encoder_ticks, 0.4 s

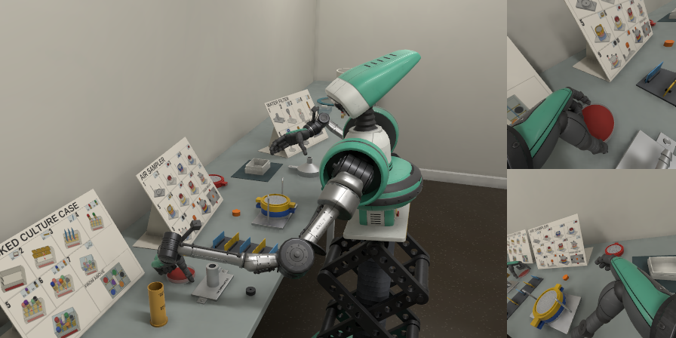R joints -16 42 43 126 101 -75 25, 377 -294 180, -1 82 -57, 100 1 0, 96, tips 15 -25 115, 21 119 116, 4 119 118, -13 120 113, -28 116 93. L joints 31 48 -1 70 85 -83 -31, 513 406 17, -19 -38 -90, -90 44 0, 58, tips 15 3 125, 15 -96 126, 6 -44 67, -10 -40 60, -21 -40 54. Torso joints 252. Base. Camera -118 1485 828, 32 -88 -36, -94 -34 -1
1865,2528,2538,3479,3193,1198,2335,96,15,-25,115,21,119,116,4,119,118,-13,120,113,-28,116,93,2396,2599,2032,2845,3018,1104,1698,58,15,3,125,15,-96,126,6,-44,67,-10,-40,60,-21,-40,54,252,0,0,2048

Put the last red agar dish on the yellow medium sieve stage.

1864,2528,2539,3479,3193,1198,2334,96,15,-25,115,21,119,116,4,119,117,-13,120,113,-28,116,93,2403,2618,2044,2892,3027,1078,1747,43,15,-5,126,15,-87,127,6,-44,64,-10,-40,58,-21,-40,53,252,0,0,2048
